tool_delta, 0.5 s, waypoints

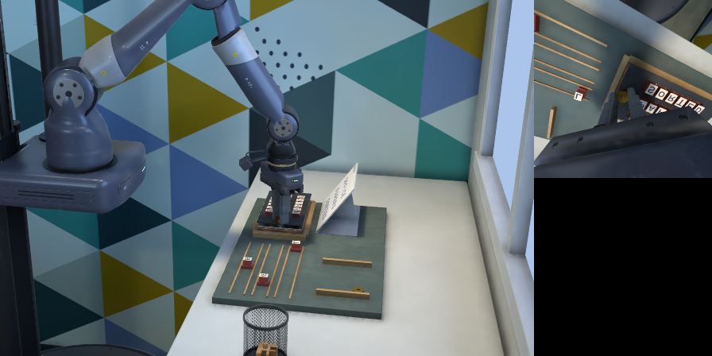R 42 723 1648, 0 100 0, -53 0 85, 20. Base. Camera 785, 1 36 93, 100 -2 0

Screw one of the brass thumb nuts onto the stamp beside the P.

R500500500500500501515 B500500500
